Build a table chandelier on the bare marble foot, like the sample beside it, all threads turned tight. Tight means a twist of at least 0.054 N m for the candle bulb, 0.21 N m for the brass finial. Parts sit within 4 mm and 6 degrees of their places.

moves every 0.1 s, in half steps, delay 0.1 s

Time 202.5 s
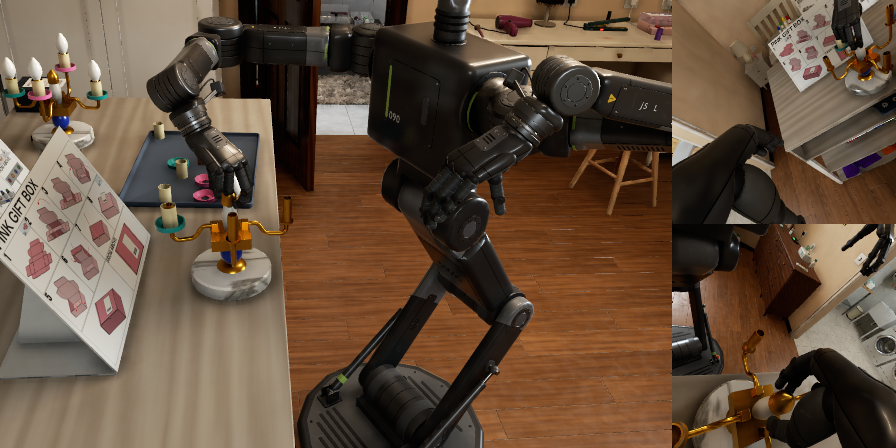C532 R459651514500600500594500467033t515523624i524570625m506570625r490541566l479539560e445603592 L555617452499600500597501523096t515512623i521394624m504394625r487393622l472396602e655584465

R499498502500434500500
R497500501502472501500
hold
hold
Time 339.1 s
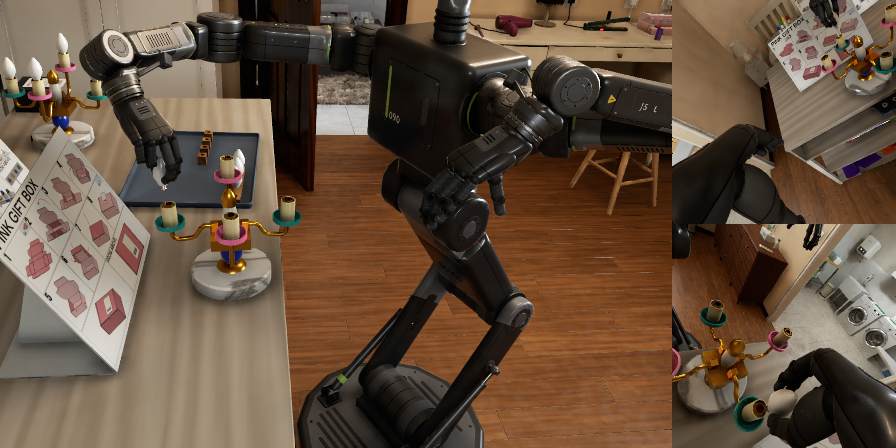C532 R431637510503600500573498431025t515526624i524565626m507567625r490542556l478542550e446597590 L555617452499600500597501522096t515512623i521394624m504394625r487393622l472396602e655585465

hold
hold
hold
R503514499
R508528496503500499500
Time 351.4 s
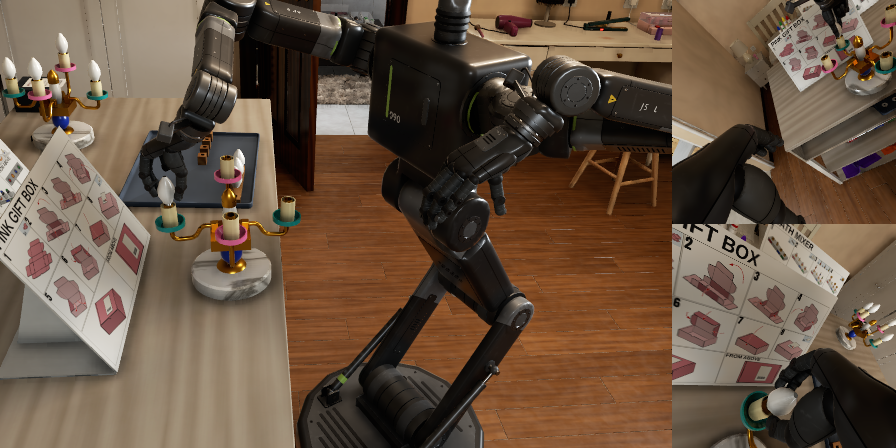C532 R432646509503600501403503524032t516523624i524569625m506570625r490543556l478542551e451579582 L556617452499600500597501522096t515512623i521394624m504394625r487393622l472396602e655585465

R499498502496392499500
R499500502496392501500e485518596
R499500502496394501500
R499500502496396499500
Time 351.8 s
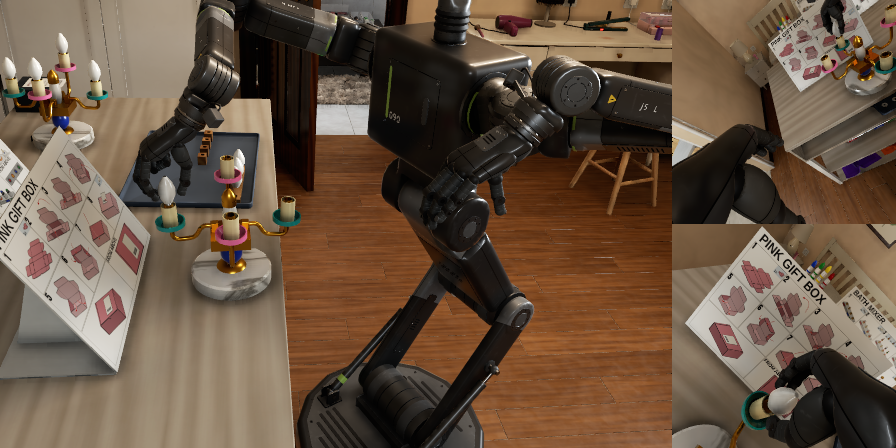C532 R432646509503600501412503452032t516523624i524570625m506570625r490543556l478542551e448581601 L555617452499600500597501522096t515512623i521394624m504394625r487393622l472396602e655585465

R497498501496404499500e495528559
R496498501494412498500i499499500
R496500501496416499500i500499500
R497500501496418499500
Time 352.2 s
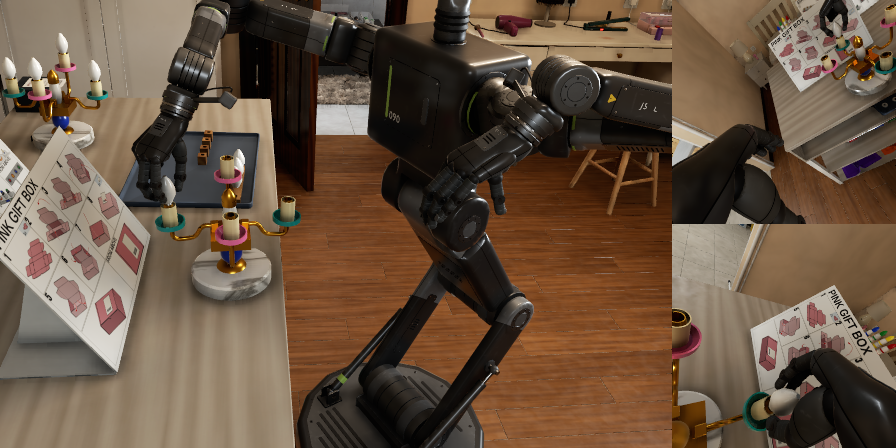C532 R432646509503600501459502409032t516523624i524569625m506571625r490543556l478542551e447587609 L556617452499600500597501523096t515512623i521394624m504394625r487393622l472396602e655585465

R497500501496416499500i500501500r500498502l500499502e487578494
R497500501496408499500i500502500r500499504l500499503e489598471
R497502501498398499500r500497505l501497504
R497500501496392501500r500499506l501499505
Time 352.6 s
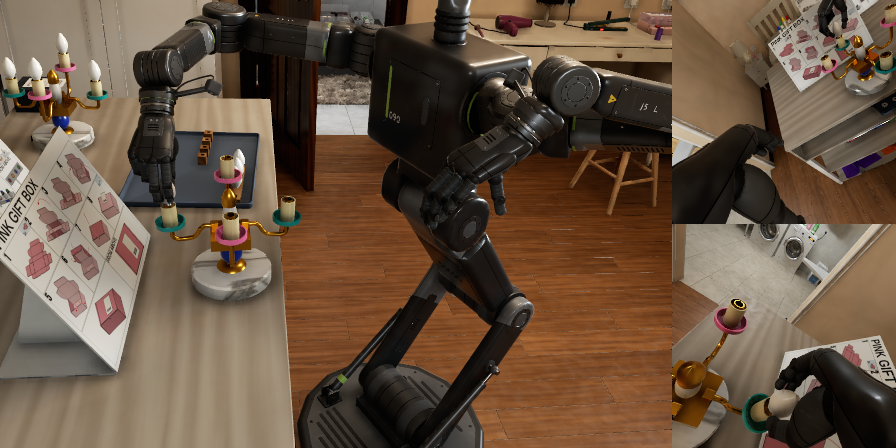C532 R432646509504600501518500402033t516523624i524570625m506571625r490542559l478541553e445603604 L556617452499600500597501523096t515512623i521394624m504394625r487393622l472396602e655585465

R500498500496392501500
R502500501496420501500m500501500r500500504l500500503
R502498501498460499500
Rr500500502l500500502
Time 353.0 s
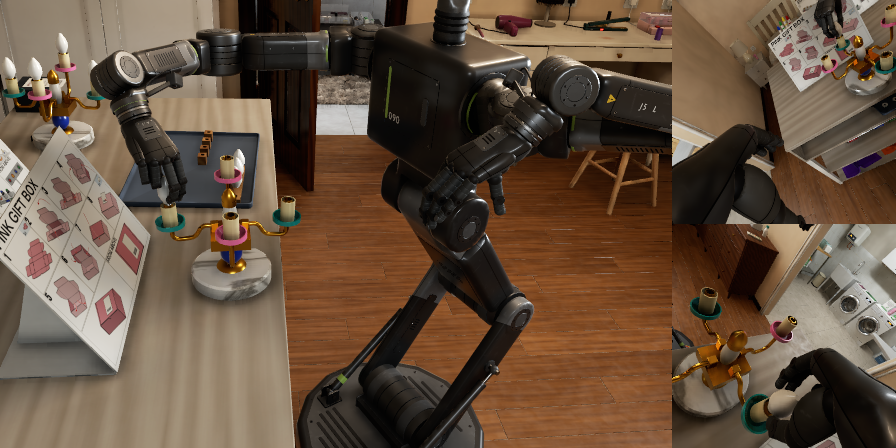C532 R432646509503600500572497430034t516523624i524571625m506571625r490540564l479539558e445606591 L555617452499600500597501523096t515512623i521394624m504394625r487393622l472396602e655585465

Rt499500500
hold
hold
Rt500501500m500499500
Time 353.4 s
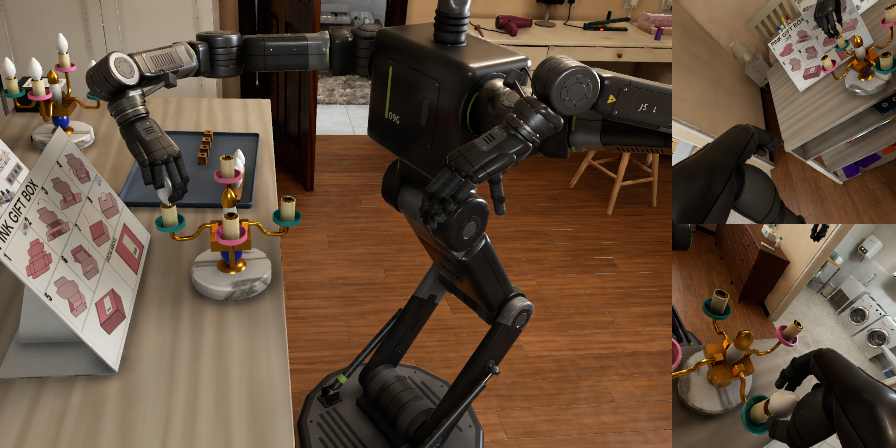C532 R432646509504600500573498431034t515522624i524571625m506572625r490540566l478539559e446606590 L555617452500600500597501522096t515512623i521394624m504394625r487393622l472396602e655585465

Rt500505500i500496500m500496500
hold
Rt500499500i500495500m500496500
Rt500498500i500495500m500501500
Rt500502500i499500500m500499500
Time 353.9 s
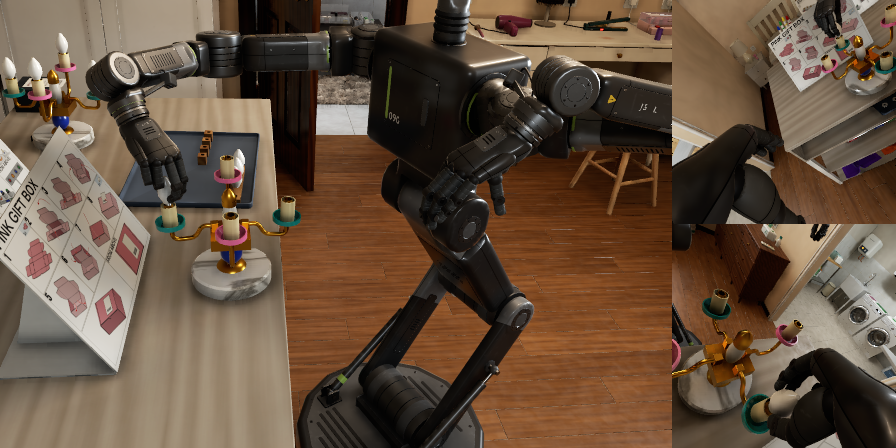C532 R432646509503600500573498431029t515524624i524566625m506568625r490540566l478539559e446606590 L555617452499600500597501522096t515512623i521394624m504394625r487393622l472396602e655585465

Rt501508499i499499499m500498499r500500499l500500499
Rt501511498i499498499m500496499r500500497l501500497
Rt501508498
R497500501502530501500t501508498i500496499m500496499r500500497
R497500501504572501500r500500497l500500498e495492572
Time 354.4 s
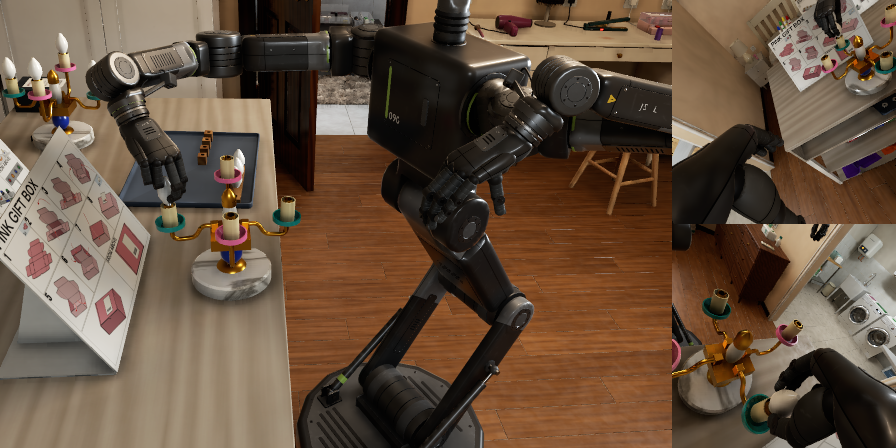C532 R432646509503600500572498431026t515526624i523566625m506568625r491540563l479539557e445606592 L555617452499600500597501523096t515512623i521394624m504394625r487393622l472396602e655585465

R499500504504600501500t500508498i500495499m500495498l500500498
R501498504502604501500t500509498m500494498r500500497l500501498
R499500504500600500500t500511498i499494499r499500497l501501498e503466566
R499498502500594500500t501512497m499493498l500501498
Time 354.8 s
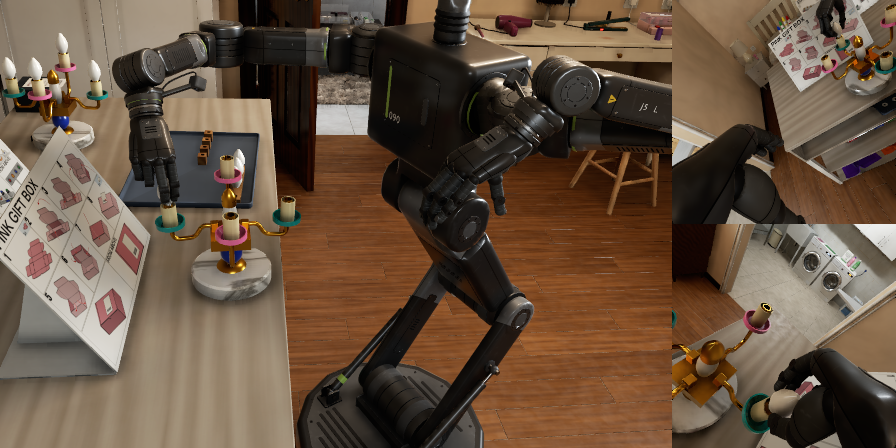C532 R432646509503600501516501401026t515526624i524565625m507568625r491540560l479540554e445602608 L556617452499600500597501523096t515512623i521394624m504394625r487393622l472396602e655585465

R500500500502592501500r500501498l500501498
R500500500502590501500r500501498l500501498
R498500499503590499500e500478481
R497500501503596499500
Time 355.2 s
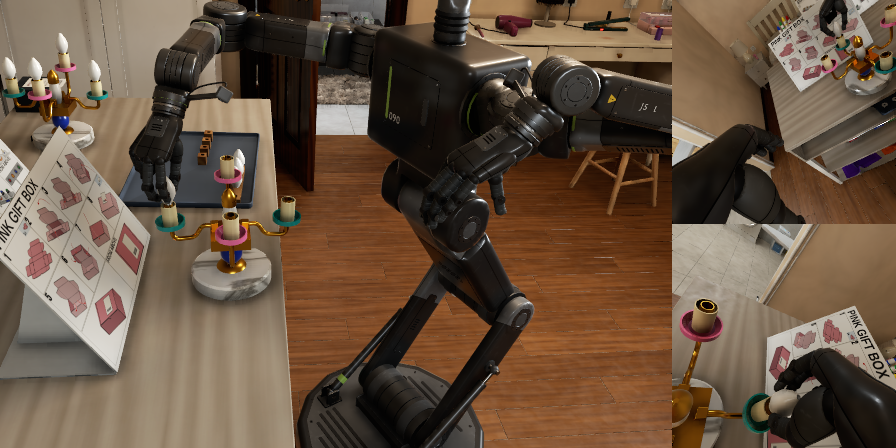C532 R432646509503600500456501410025t514527624i524565625m506568625r490541557l478541552e446595609 L556617452499600500597501523096t515512623i521394624m504394625r487393622l472396602e655585465

R498500499504604499500r500501499
R498500499504610501500
R500500500504614501500
R499500502504616499500e511486398
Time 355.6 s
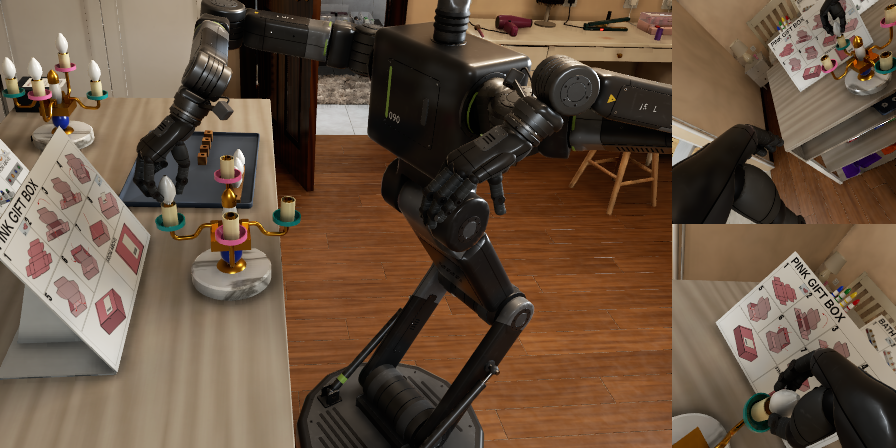C532 R432646509503600500408503461025t514527624i524565625m506568625r490542556l478541551e446592596 L555617452499600500597501522096t515512623i521394624m504394625r487393622l472396602e655585465

R499500502504616499500
R499502502506616500500e526482391
R502502501507614498500e536466392
R502502501505614497500e545454395
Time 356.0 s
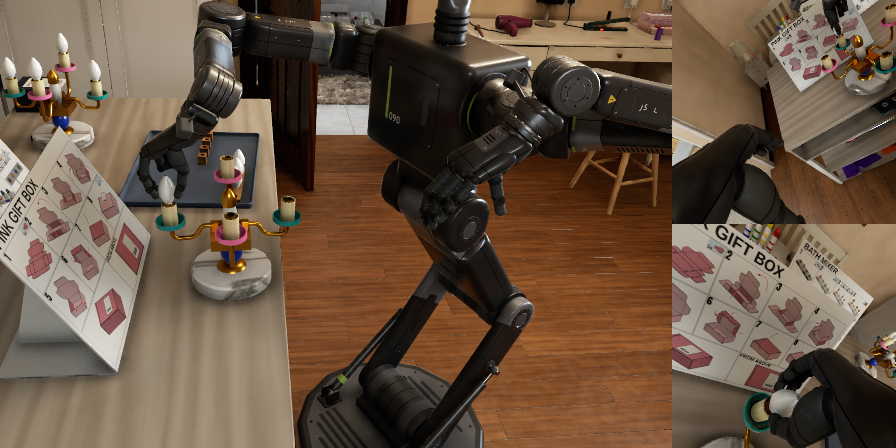C532 R432646509502600500407502537025t515527624i524565625m506568625r490542556l478541551e450588576 L555617452500600500597501523096t515512623i521394624m504394625r487393622l472396602e655585465

R503502503504614499500e547472404
R503500503503596499500e538490424
R504500501501554498500
hold
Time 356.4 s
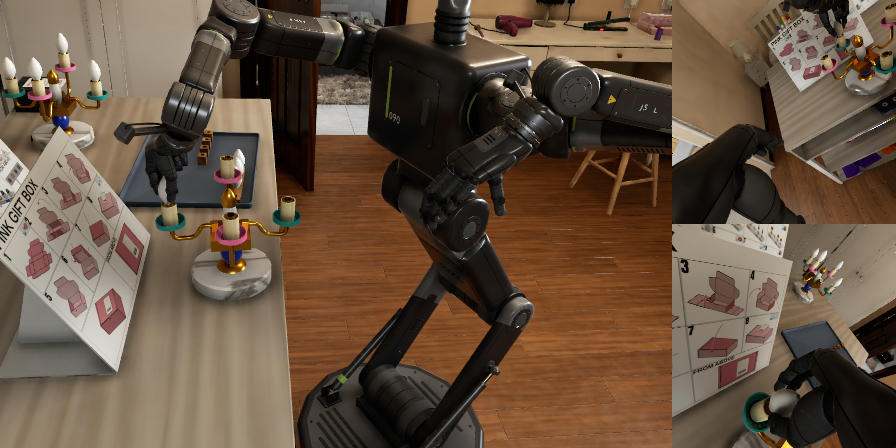C532 R432646509502600500452501588025t515527624i524565625m506568625r490542556l478541551e457584562 L555617452499600500597501523096t515512623i521394624m504394625r487393622l472396602e655585465

R501502503501502498500
hold
hold
R504500501499498497500t500509498m500495498r499501500
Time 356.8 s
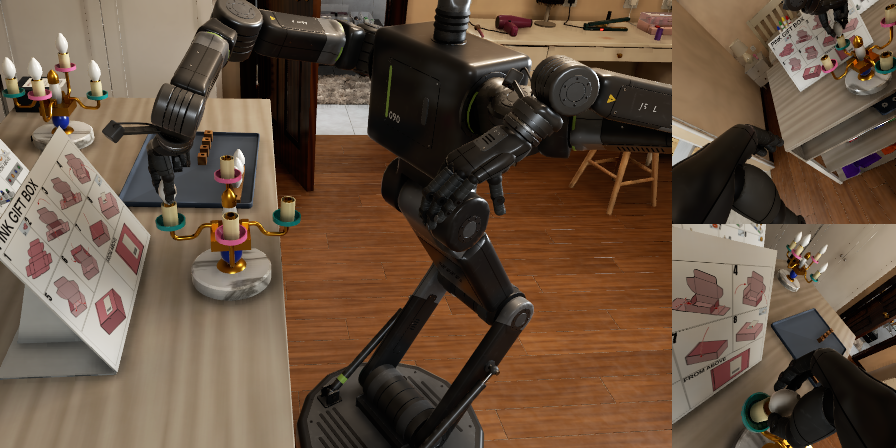C532 R432646509502600501455501589025t515527624i524565625m506567625r490542556l478541551e457585561 L555617452500600500597500522096t515512623i521394624m504394625r487393622l472396602e655585465

R504500501499494497500t500503499i500498499m500498499r500501500
R501502503499484497500t500499500i500501500m500501500r500499500
R501502503498470499500t500499500r500499500
R501500503498440499500t499499500i500502500m500502500
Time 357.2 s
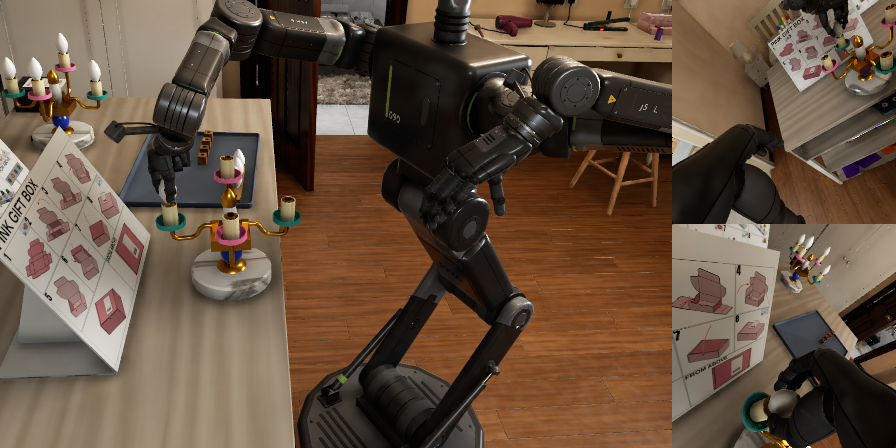C532 R432647509503600500449501586028t516525624i524567625m506568625r490542556l478541551e456584564 L555617452499600500597501523096t515512623i521394624m504394625r487393622l472396602e655585465

R501498503496410499500t499498500i500502500m500503500e481468557
R499498502496394499500m500502500
R499498502496392499500
R499498502496392499500e478486592
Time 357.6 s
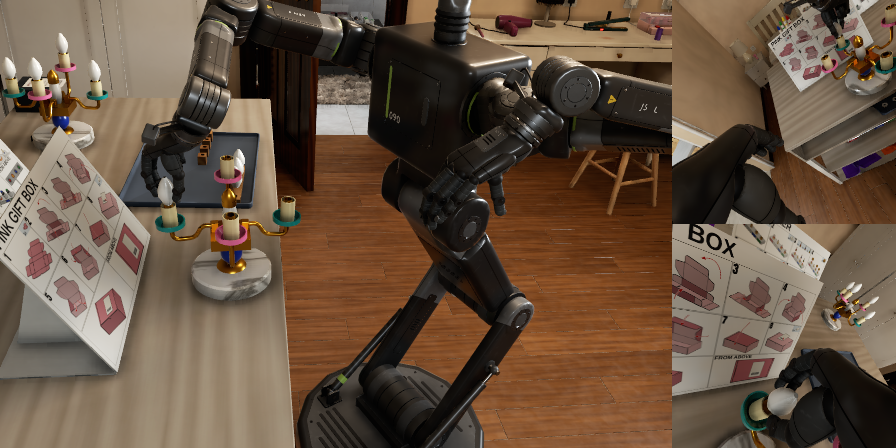C532 R432647509503600501409503542032t515523624i524569625m506571625r490541556l478541551e452579577 L556617452499600500597501522096t515512623i521394624m504394625r487393622l472396602e655585465

R499498502496392499500
R499500502496390499500e482504599
R499498502496392501500
R499498502494394500500
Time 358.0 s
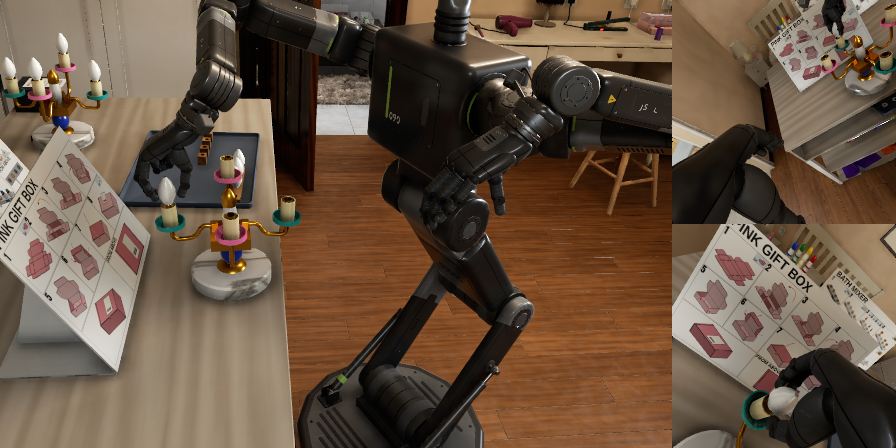C532 R432647509503600501405504469032t515523624i524570625m506571625r490541556l478541551e449579596 L555617452499600500597501522096t515512623i521394624m504394625r487393622l472396602e655585465

R499500502494396498500e493526573
R497500501496404499500
R495500503496414499500m500499500
R496500501496418499500
